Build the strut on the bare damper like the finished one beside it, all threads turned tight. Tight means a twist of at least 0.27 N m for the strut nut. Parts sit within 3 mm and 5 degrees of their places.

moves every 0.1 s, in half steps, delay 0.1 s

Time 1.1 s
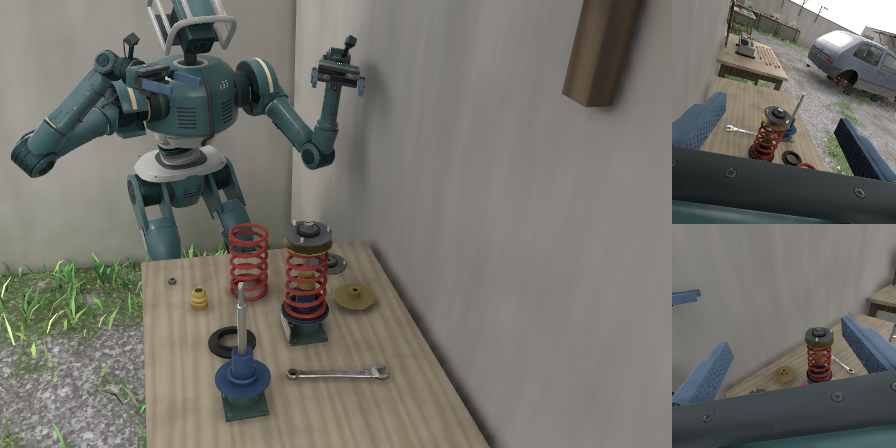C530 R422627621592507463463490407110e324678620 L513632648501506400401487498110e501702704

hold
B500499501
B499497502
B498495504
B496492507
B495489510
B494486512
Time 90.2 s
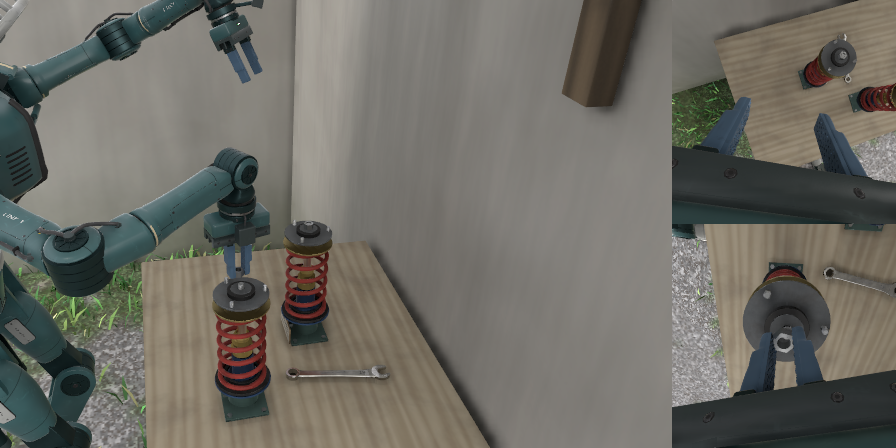C530 R468678502500600501584500554018e417638446 L462615610545588488474500403065e378607641

hold
hold
R504502501
R507508502
R504516501501498502500
R500520500
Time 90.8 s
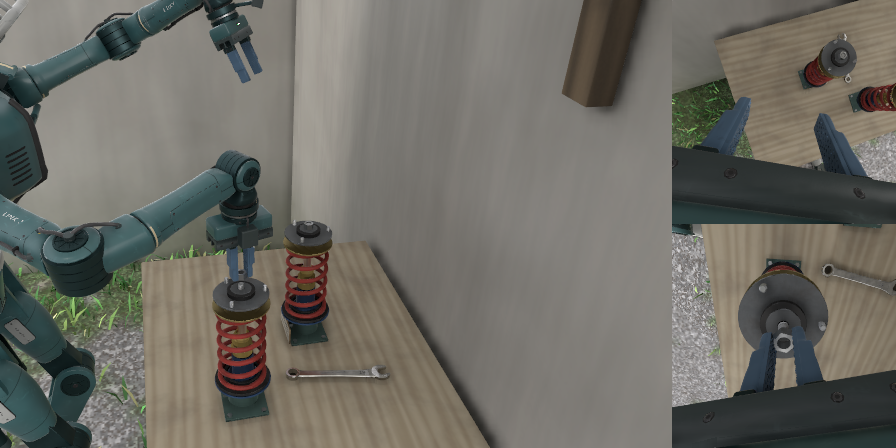C530 R469679501500600500584500554018e417638447 L462615610545588488474500403065e378607641

R500520500500500500500
R500518500
R500512500
hold
hold
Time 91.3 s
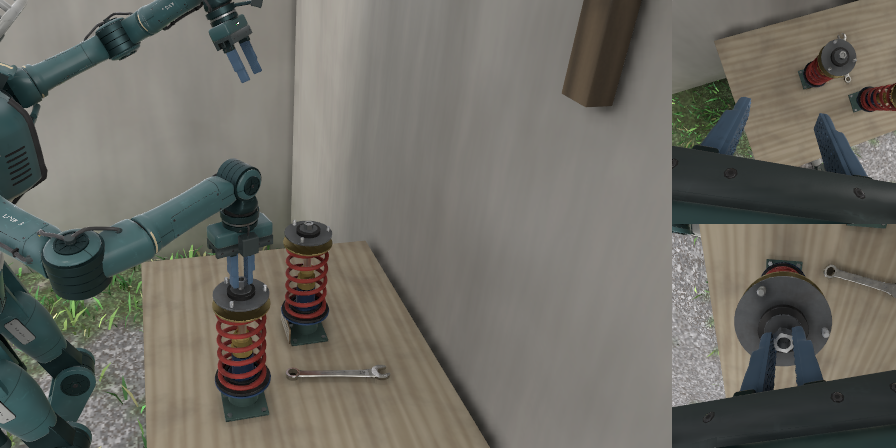C530 R469683501500600501584500555018e417640446 L462615610546588488474500403065e378607641

hold
R503502501500546500500
R503502501500592500500
R503502501500606500500
R503500501500608500500
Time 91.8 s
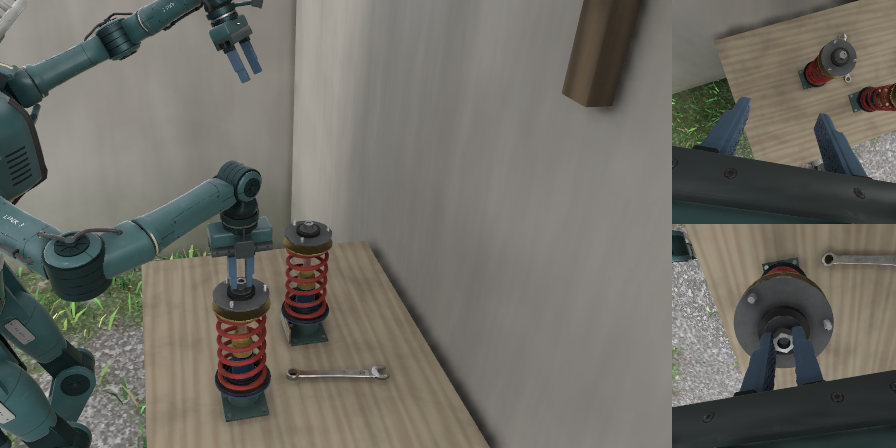C530 R469683501499600500597500524018e417640446 L462615610546588488474500403065e378607641

R503500501500608500500
R503500501501608502500
R503500501501608502500
R504500501500608500500e500498500
R504500501500608500500
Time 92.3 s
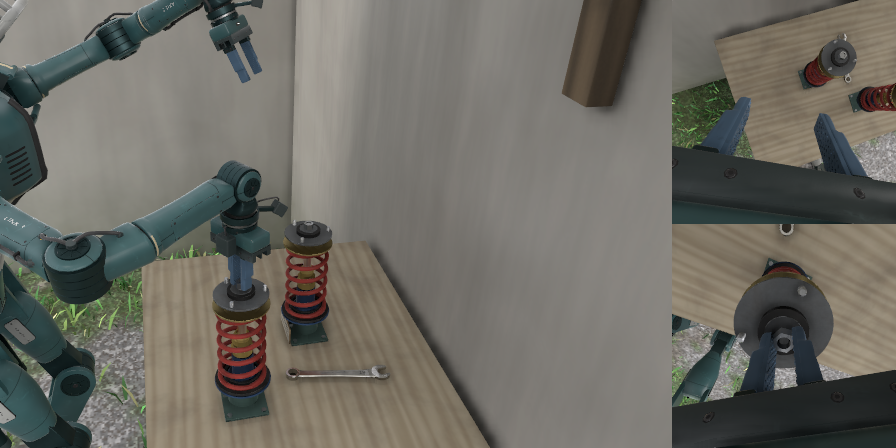C530 R468683501499600500571501430018e417641447 L462615610546588488474500403065e378607641

R504500501500610500500
R504500501500608500500
R504500501500608500500
R504500501500608500500
R504500501502608499500
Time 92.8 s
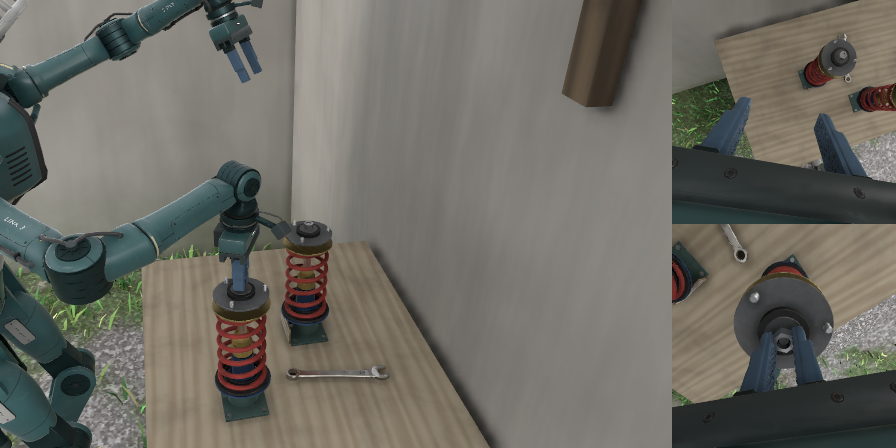C530 R468684501500600500487500401018e417642447 L462615610546588488474500403065e378607640

R504500501502608499500
R504500501500608500500
R504500501500610500500
R504500501502608499500e499498498
R504500499502608499500
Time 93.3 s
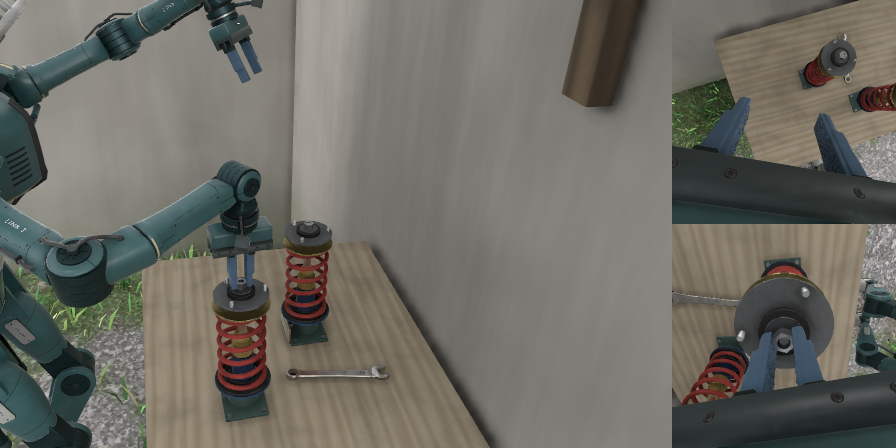C530 R468684501500600500405500469018e417643447 L462615610546588488474500403065e378607640

R504500499501602502500
R504500499500564500500
hold
hold
hold
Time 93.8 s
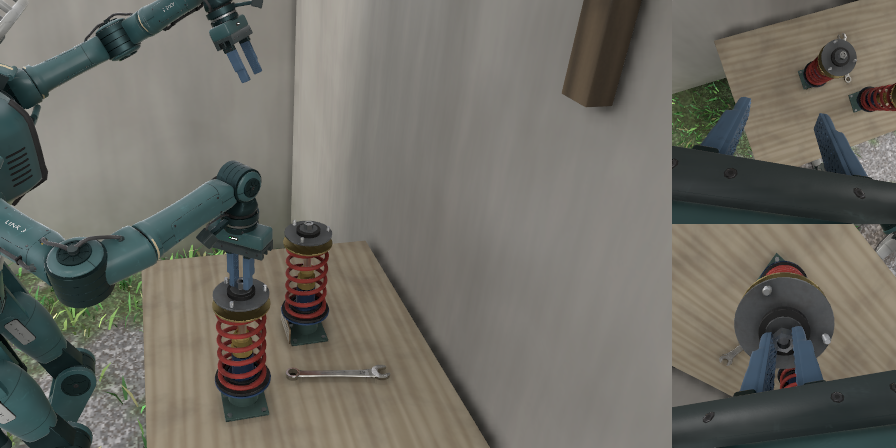C530 R469684501499600500407499536018e417643447 L462615610545588488474500403065e378607640

R504500499500500500511
hold
hold
R499498503
R499498503502476499500
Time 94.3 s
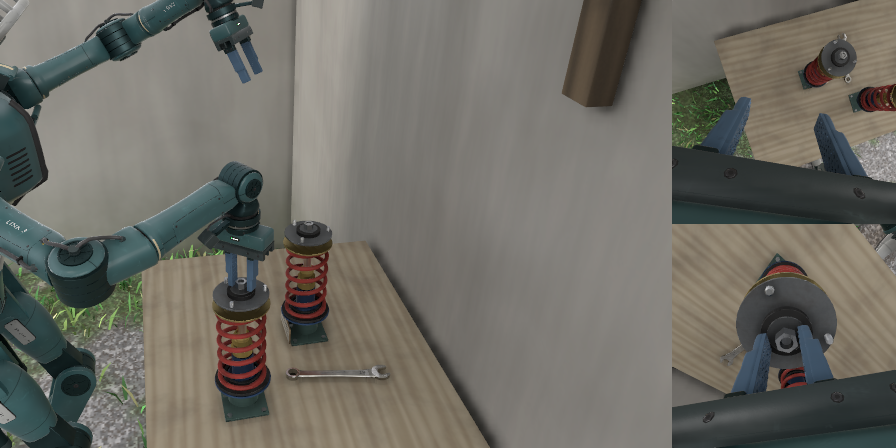C530 R469684501499600500407499536029e417643447 L462615610545588488474500403065e378607640

R500500500502434499500
R502500499499406498500
R500500500499396498500
R498500501500394500500
R500500500500394500500
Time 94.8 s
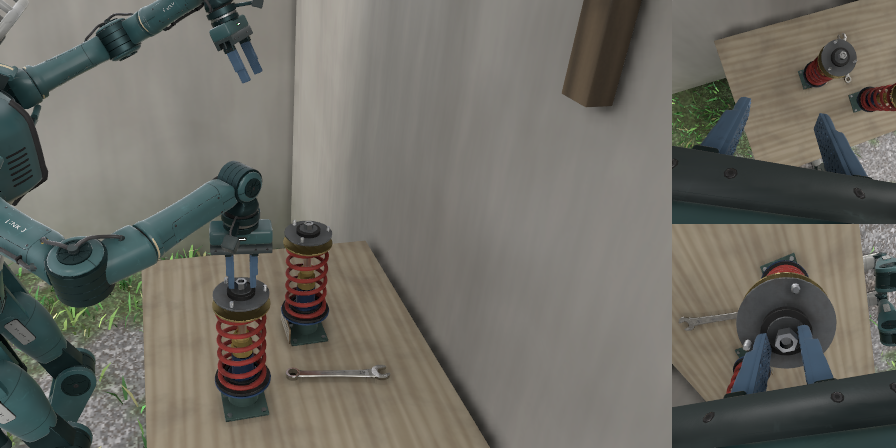C530 R469684501500600501403500474029e417643447 L462615610545588488474500403065e378607640

R502500499499396498500
R500500500499396498500
R500500500499394498500
R500500500500394500500
R500500500500394500500
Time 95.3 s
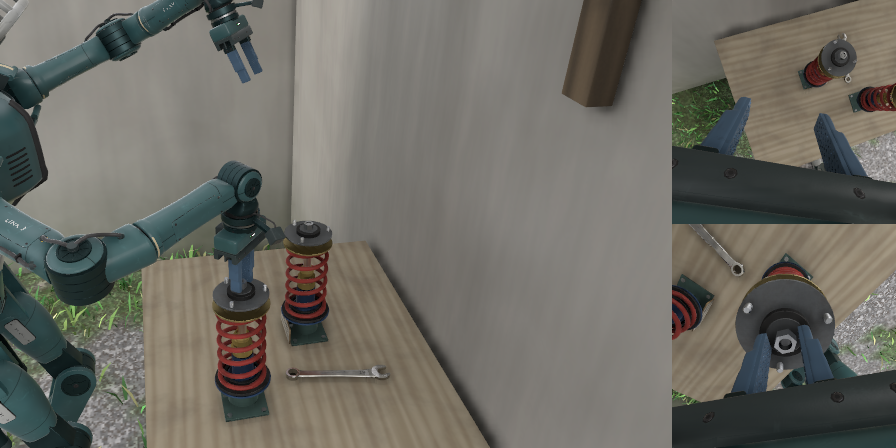C530 R469684501500600500461500408029e417642447 L462615610545588488474500403065e378607640

R500500500500394500500
R500500500500396500500
R500500500502396499500
R500500500501394497500
R500500500499394498500
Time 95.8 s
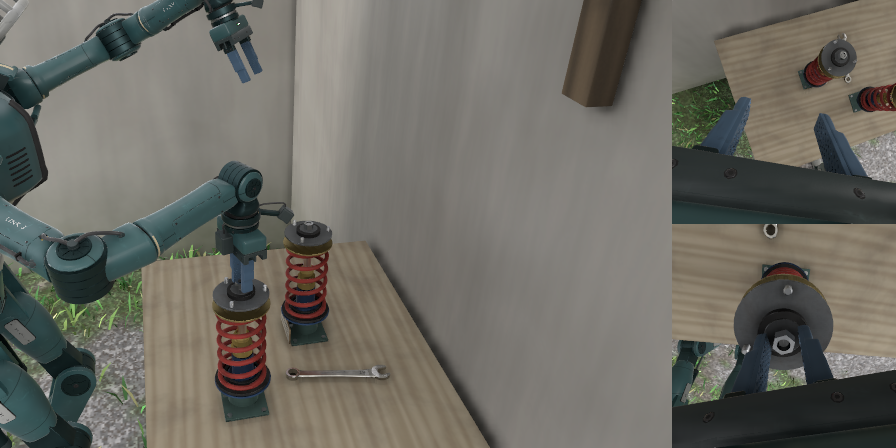C530 R469684501499600501565501424029e417641447 L462615610545588488474500403065e378607640

R500500500499394498500
R500500500500394500500e499492498
R500500500500396500500
R500500500500396500500
R499500498500394500500
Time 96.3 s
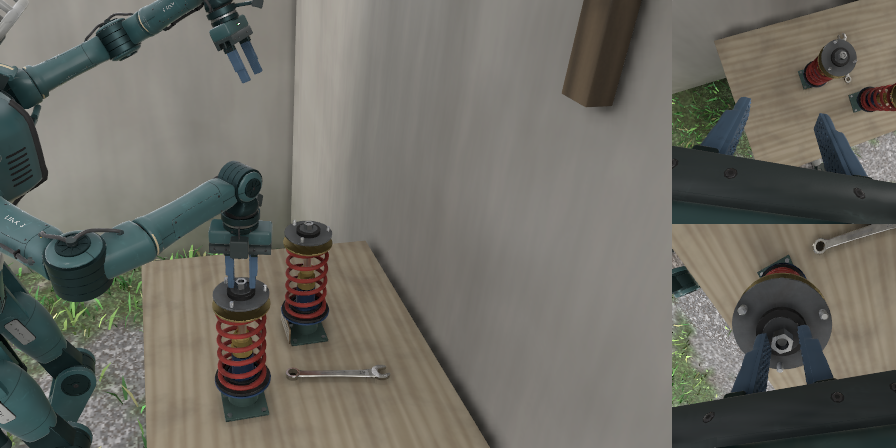C530 R469684501500600500600500505029e417640447 L462615610545588488474500403065e378607640

R500500500499394498500
R500500500499394498500
R500500500500396500500
R500500500500396500500
R500500500500394500500
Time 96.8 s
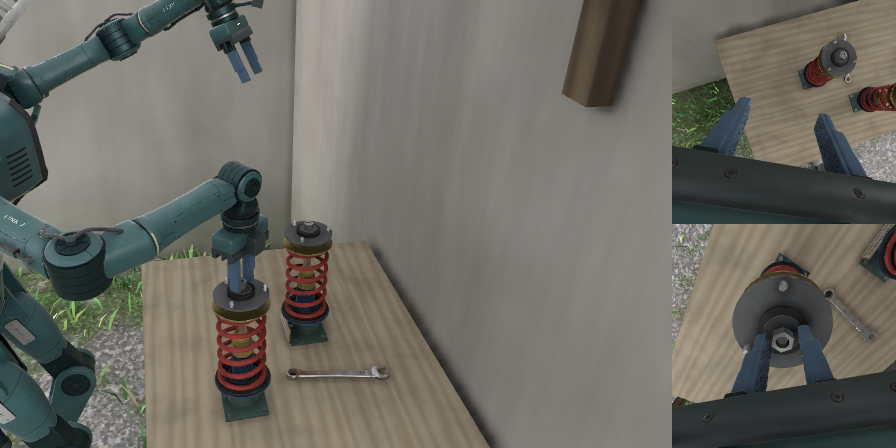C530 R469684501500600500549500587029e417640446 L462615610545588488474500403065e378607640

R500500500500418500500
R500500500500462500500
hold
hold
R500500500500500500471
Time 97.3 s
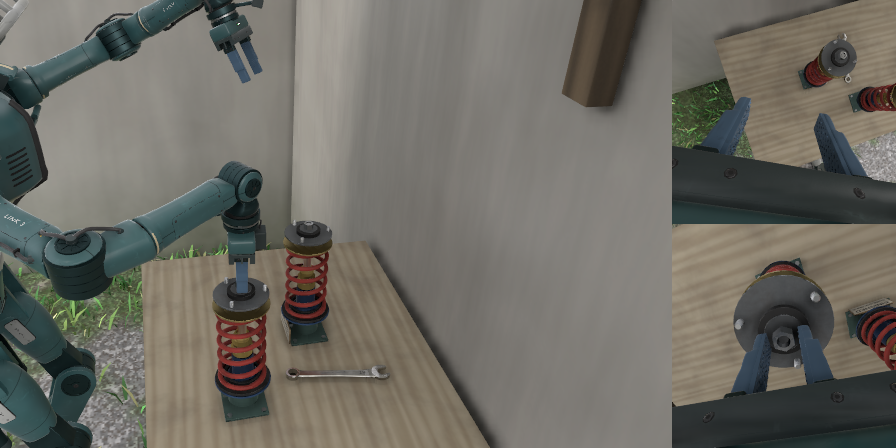C530 R469684501499600500484500599029e417639447 L462615610545588488474500403065e378607640

hold
hold
hold
R500500500500508500500
R500500500500546500500
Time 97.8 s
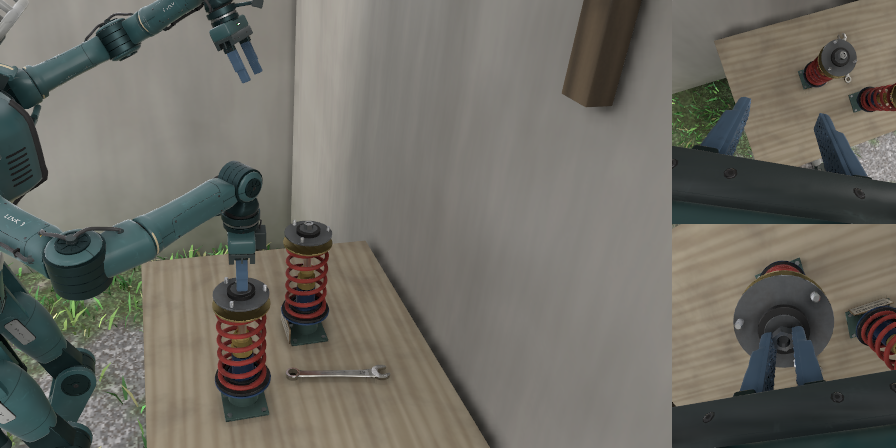C530 R469684501499600500484500599018e417639447 L462615610545588488474500403065e378607640

R500500500500584500500
R500500500500602500500e499494498
R500500500501604502500
R501500502501604502500
R501500502500606500500
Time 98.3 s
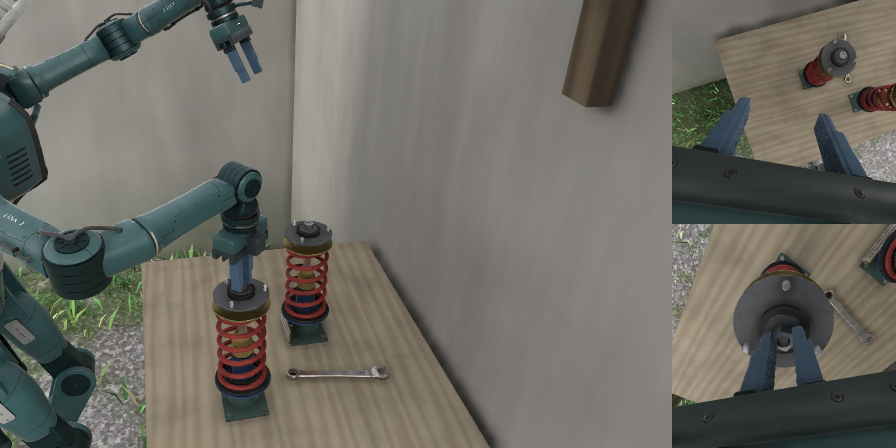C530 R469684501500600500555500584018e417639446 L462615610545588488474500403065e378607640

R501500502500606500500
R501500504501604502500
R501500504500604500500
R503498503500606500500
R503498503500606500500
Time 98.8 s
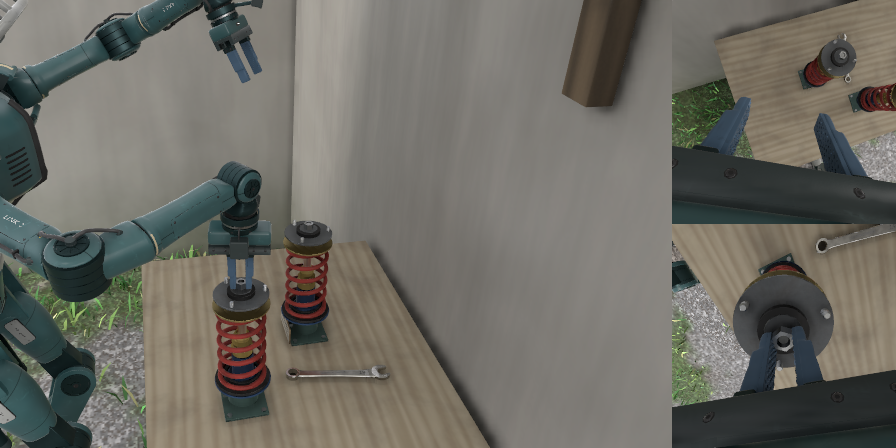C530 R469684501499600500600501498018e417640446 L462615610546588488474500403065e378607640

R503498503502606499500
R505498503502606499500
R505498503500606500500
R505498503500604500500
R507498502502604499500
